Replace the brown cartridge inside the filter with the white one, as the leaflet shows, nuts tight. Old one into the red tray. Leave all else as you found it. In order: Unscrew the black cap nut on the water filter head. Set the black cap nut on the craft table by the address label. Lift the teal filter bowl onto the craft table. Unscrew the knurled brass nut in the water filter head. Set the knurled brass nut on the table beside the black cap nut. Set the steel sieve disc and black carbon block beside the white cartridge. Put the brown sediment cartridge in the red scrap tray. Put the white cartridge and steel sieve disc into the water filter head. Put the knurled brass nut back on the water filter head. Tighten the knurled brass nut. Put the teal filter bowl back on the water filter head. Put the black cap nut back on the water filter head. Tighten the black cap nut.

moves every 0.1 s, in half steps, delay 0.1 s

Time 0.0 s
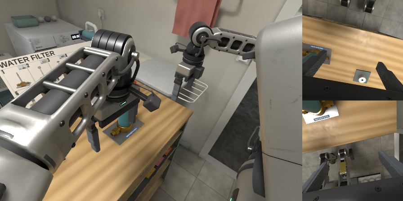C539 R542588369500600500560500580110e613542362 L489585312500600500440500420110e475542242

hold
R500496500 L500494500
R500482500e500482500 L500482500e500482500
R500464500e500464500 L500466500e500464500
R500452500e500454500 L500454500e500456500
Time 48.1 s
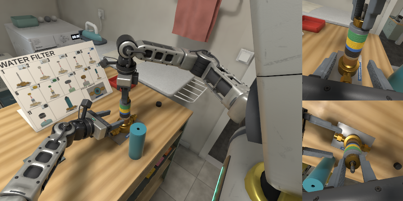C539 R488606372500600500501500600030e557564385 L480621362557534575580500440068e455587250

R500500500500550500510
R500500500500600500508e504494501
R500500500500618500500
R500500500500618500500
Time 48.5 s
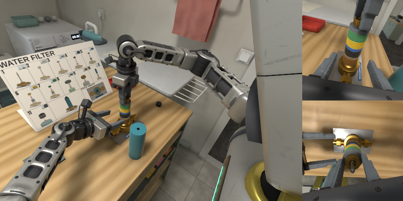C539 R488606372500600500555500583038e558563385 L480621362557534575580500440068e455587250

R500502500500620500500
R500500500500620500500
R500500500500618500500e504494501
R500500500500618500500
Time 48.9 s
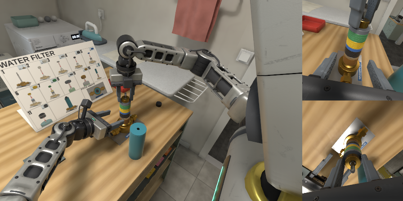C539 R488606372500600500600500509038e558562385 L480621362557534575580500440068e455587250

R500500500500620500500
R500500500500620500500
R500500500500620500500
R500500500500620500500
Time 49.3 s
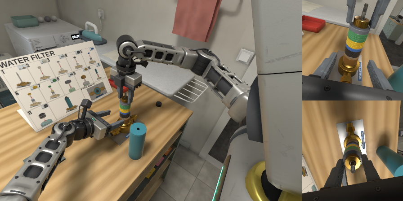C539 R488606372500600500570500428038e558562385 L480621362557534575580500440068e455587250

R500500500500618500500e504494501
R500500500500618500500
R500498500500620500500
R500500500500620500500
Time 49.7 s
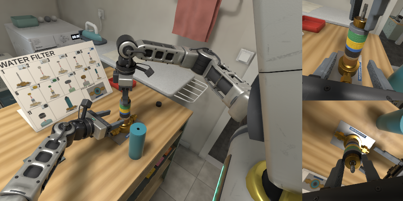C539 R488606372500600500488500401038e558561385 L480621362557534575580500440068e455587250

R500500500500618500500e502490498
R500500500500618500500 Le496494497
R500498500500620500500
R500500500500620500500
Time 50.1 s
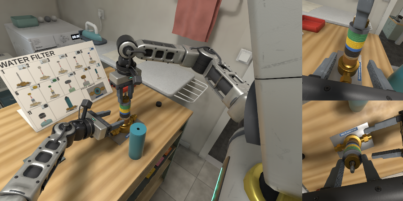C539 R488605372500600500415500447038e558559385 L480621362557534575580500440068e455586250

R502502500500620500500
R500500500500602500461
R500498500500520500500
R500500500500432498500
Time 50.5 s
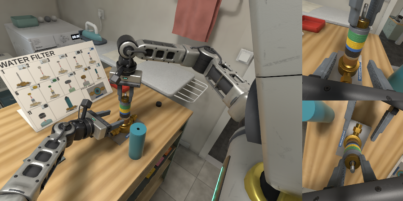C539 R488606372500600500400500503030e558559385 L480621362557534575580500440068e455586251

R500500500500390500500
R500500500500380500500
R500500500500380500500
R500500500500380500500
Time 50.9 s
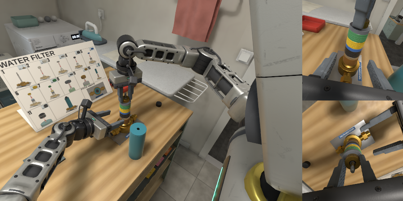C539 R488606372500600500432500426030e558561385 L480621362557534575580500440068e455586251

R500500500500380500500
R500500500500380500500
R500500500500382500500e502500500
R500500500500382500500
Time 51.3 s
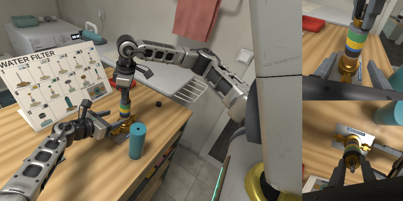C539 R488606372500600500515500401030e558561385 L480621362557534575580500440068e455586251

R500500500500380500500
R500500500500380500500
R500500500500380500500
R500500500500380500500
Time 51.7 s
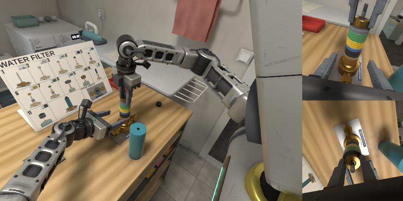C539 R488606372500600500586500449030e558562385 L480621362557534575580500440068e455586250

R500500500500380500500e502498500
R500500500500380500500
R500500500500382500500
R500500500500382500500
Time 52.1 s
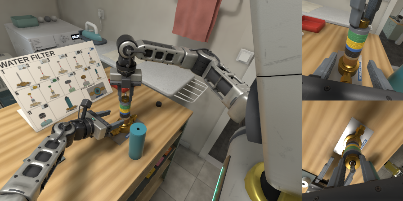C539 R488606372500600500594500535030e558562385 L480621362557534575580500440068e455586251

R500500500500380500500
R500500500500380500500
R500500500500380500500
R500500500500388500500
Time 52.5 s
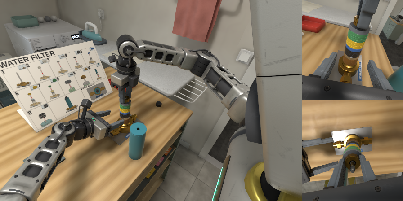C539 R488605372500600500531500595030e557563385 L480621362557534575580500440068e455586251

R500500500500430500500
hold
R500500500500496500500
hold
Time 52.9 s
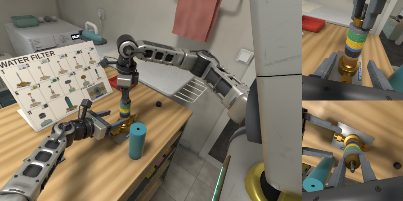C539 R488605372500600500501500600030e557564385 L480621362557534575580500440068e455586251

hold
R500500500500550500510e502494500
R500500500500600500508
R500500500500618500500
R500500500500618500500
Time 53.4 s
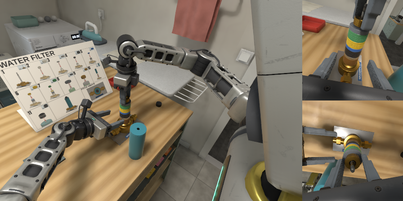C539 R488605372500600500546500589038e558563385 L480621362557534575580500440068e455586251

R500500500500618500500
R500500500500620500500e504494501
R500500500500620500500
R500500500500620500500
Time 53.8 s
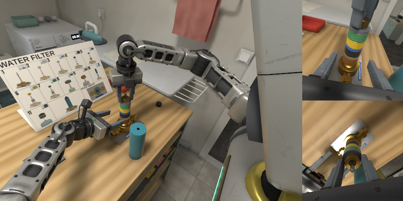C539 R488605372500600500598500520038e558562385 L480621362557534575580500440068e455586251

R500500500500620500500
R500500500500618500500
R500500500500618500500e502490498
R500500500500620500500
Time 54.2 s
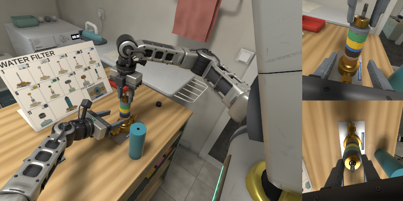C539 R488605372501600500578500437038e558561385 L480621362557534575580500440068e455586251

R500498500500620500500
R500498500500618500500
R500500500500618500500
R500502500502620500500
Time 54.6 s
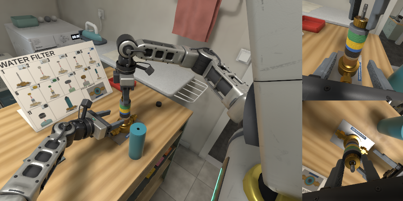C539 R488605372500600500500500400038e558561385 L480621362557534575580500440068e454586250

R500500500502620500500
R500500500500620500500
R500500500500620500500
R500500500500618500500
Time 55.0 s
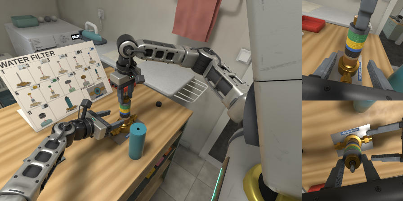C539 R488605372500600500422500438038e558561385 L480621362557534575580500440068e454586250

R500500500500618500500e500490500
R500500500500604500461
R500500500500522500500
R500500500500432500500
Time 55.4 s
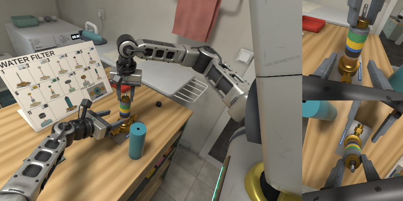C539 R488605372500600500400500509030e558559385 L480621362557534575580500440068e455586251

R500500500500388500500
R500500500500380500500
R500500500500380500500
R500500500500380500500
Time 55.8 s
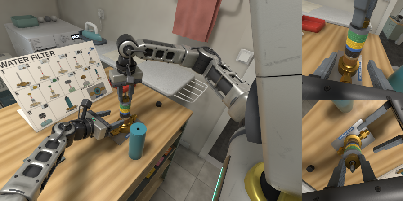C539 R488605372500600500424500434030e558561385 L480621362557534575580500440068e455586251

R500500500500380500500
R500500500500380500500e502500500
R500500500500380500500
R500500500500382500500
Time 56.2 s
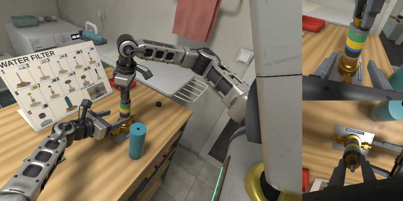C539 R488605372500600500504500400030e558561385 L480621362557534575580500440068e455586251

R500500500500382500500
R500500500500380500500
R500500500500380500500
R500500500500380500500e502500500
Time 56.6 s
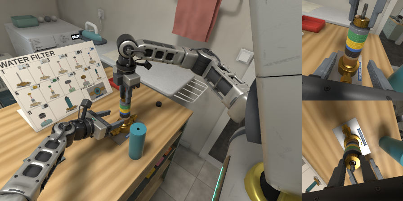C539 R488605372500600500580500440030e558562385 L480621362557534575580500440068e455586251

R500500500500380500500
R500500500500380500500
R500500500500382500500
R500500500500382500500
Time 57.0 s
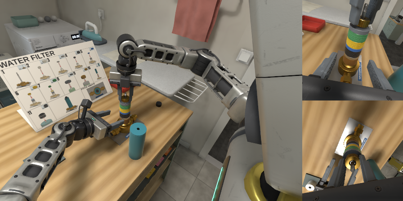C539 R488605372500600500599500514030e558562385 L480621362557534575580500440068e455586251

R500500500500380500500
R500500500500380500500e502498500
R500500500500380500500
R500500500500388500500
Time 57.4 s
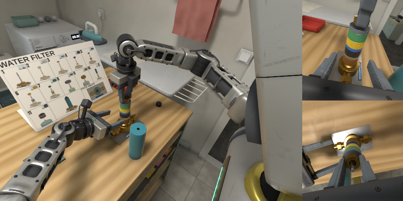C539 R488605372500600500542500591030e558563385 L480621362557534575580500440068e455586250

R500500500500430500500
R500500500500474500500
hold
hold
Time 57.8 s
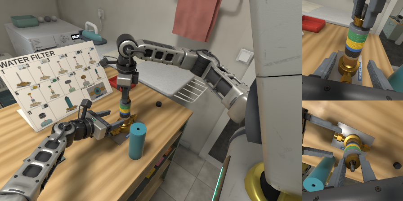C539 R488605372500600500500500600030e557563385 L480621362557534575580500440068e455586250

R500502500500550500510
R500502500500600500509
R500500500500618500500
R500498500500618500500e504494501
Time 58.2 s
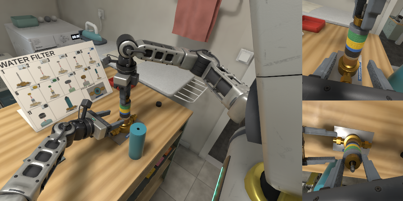C539 R488605372500600500546500589039e557563385 L480621362557534575580500440068e455586251

R500500500500620500500
R500500500500620500500
R500500500500620500500
R500500500500620500500
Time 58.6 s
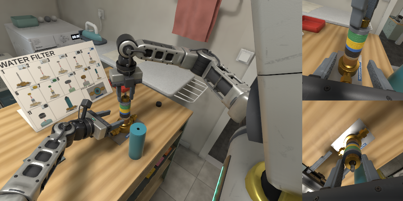C539 R488605372500600500598500520039e557563385 L480621362557534575580500440068e455586251

R500500500500618500500e504494501
R500500500500618500500
R500500500500620500500
R500500500500620500500
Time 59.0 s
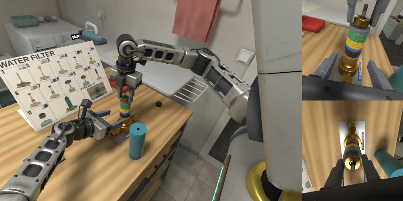C539 R488605372500600500577500437039e558562385 L480621362557534575580500440068e455586251

R500500500500620500500
R500500500500618500500e504494501
R500500500500618500500
R500498500502620500500
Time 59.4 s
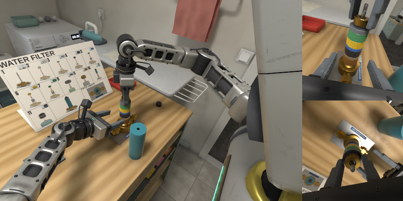C539 R488605372500600500500500400039e558561385 L480621362557534575580500440068e455586251

R500500500500620500500
R500500500500620500500
R500500500500620500500e500488498
R500500500500602500461
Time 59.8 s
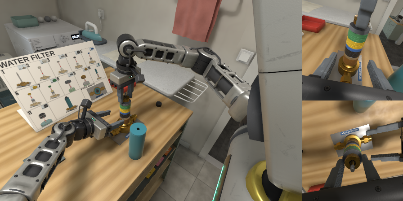C539 R488605372500600500422500438039e558560385 L480621362557534575580500440068e455586251

R500500500500520500500
R500500500500432500500
R500500500500388500500
R500500500500380500500
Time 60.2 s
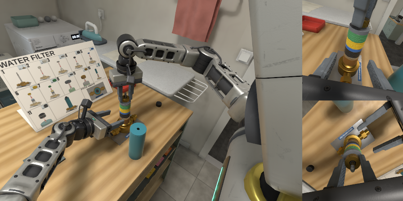C539 R488605372500600500424500435030e558560385 L480621362557534575580500440068e455586250

R500500500500380500500
R500500500500380500500
R500500500500380500500
R500500500500380500500
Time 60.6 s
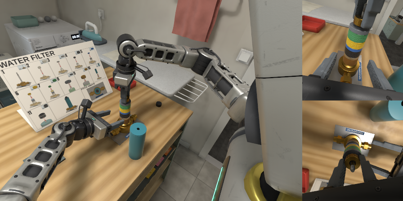C539 R488605372500600500504500400030e558561385 L480621362557534575580500440068e455586250

R500500500500382500500e502498500
R500500500500382500500
R500500500500380500500
R500500500500380500500
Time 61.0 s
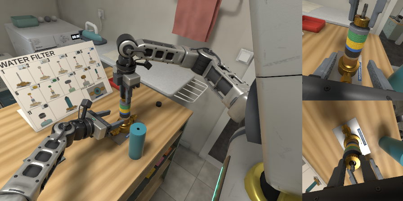C539 R488605372500600500580500440030e558562385 L480621362557534575580500440068e455586250

R500500500500380500500
R500500500500380500500
R500500500500380500500
R500500500500380500500
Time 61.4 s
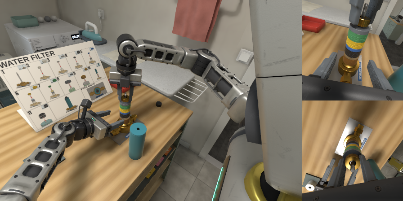C539 R488605372500600500597500525030e557563385 L480621362557534575580500440068e455586250

R500500500500382500500e502498500
R500500500500382500500
R500500500500380500500
R500500500500388500500
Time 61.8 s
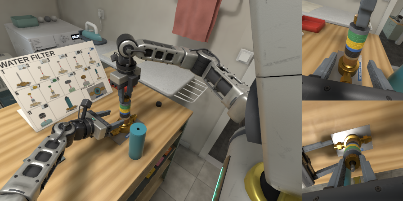C539 R488605372500600500552500585030e557563385 L480621362557534575580500440068e455586251

R500496500500430500500
R500494500
R500496500500496500500
R500498500
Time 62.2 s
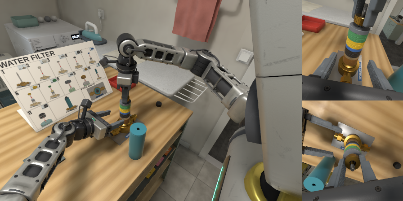C539 R488604372500600500501500600030e557563385 L480621362557534575580500440068e455586251

hold
hold
R500476500
R500450500
R502428500500506500500
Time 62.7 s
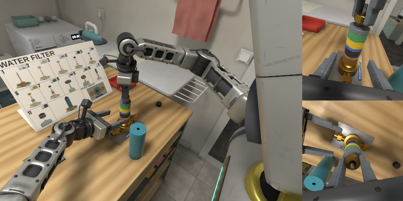C539 R488601372500600500501500600030e557561385 L480621362557534575580500440068e455586251

R509422506500516500500e501452494
R525440521500546500500e522452500
R542472536500578500500e545472508
R553520544498596500500
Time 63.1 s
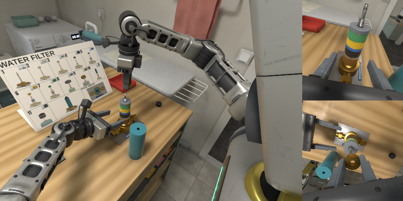C539 R490588374500600500517500598030e559553384 L480621362557534575580500440068e455586251

R555560547500602500500
R555586545500606498500
R557596545500606500500
R557600545500604500500
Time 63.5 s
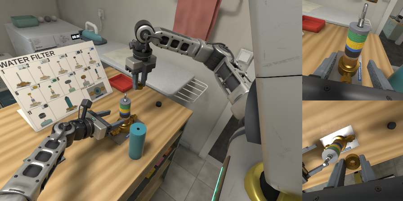C539 R503601385500600500586500552030e576560389 L480621362557534575580500440068e455586250

R555602545500602500500
R551604542500600500500
R551604542500598500500 L502502502
R548600537500590500500 L511508516
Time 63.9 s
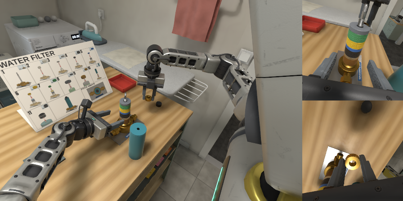C539 R515623394500600500598500478030e588568389 L480621362557534575580500440068e455586251

R541594532500576500500 L523514531
R525580521502548500500 L533518541
R512564510502522500500 L535520545
R504544503 L531518540
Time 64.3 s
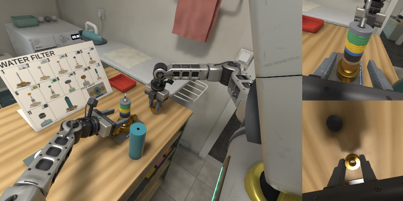C539 R522643400500600500577500436030e592573388 L485624369557534575580500440068e460589259

R500526502 L523516531
R498510500500500500500 L515508519500498500500
R498504498500500500519 L506504509500498500460
L502502502500500500460
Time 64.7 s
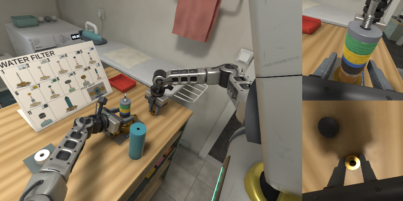C539 R522648400500600500576500435032e591574388 L490627375556534575580500440068e464591264

L500502500500500500460
L500500500500500500490
L500498500500500500490
L500488500500500500490
L500472500
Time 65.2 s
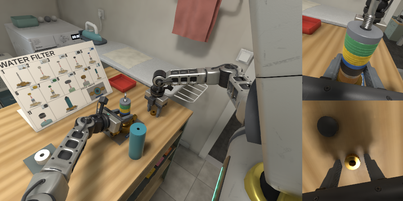C539 R522648400500600500576500435049e591574388 L490627375556534575580500440045e464590264

L500452500
L500438500
L500432500
L500432500
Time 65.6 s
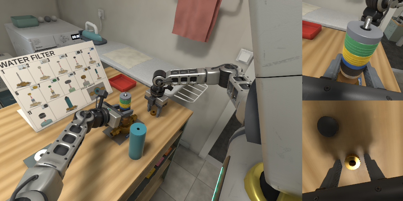C539 R522648400500600500576500435049e591574388 L490616375556534575580500440045e460582263

L498434500
L500434500
L500432500
L500432500e494448497
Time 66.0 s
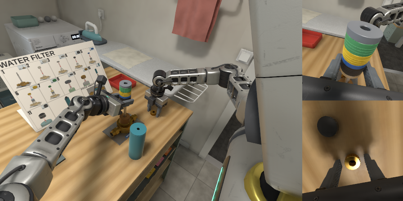C539 R522648400500600500576500435049e591574388 L490602375556534575580500440045e458573262

Re500498500 L498436498
L493444495500498500500
R500500500 L478462486500496500500
L464486475500492500500
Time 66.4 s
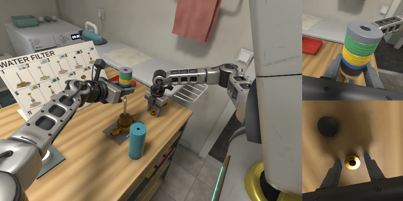C539 R522648400500600500576500435049e591574388 L489589374555534576581500441045e457564260

L446508464502488498500
L433522453500486498500
L426532448500486500500
L424534448500484500500
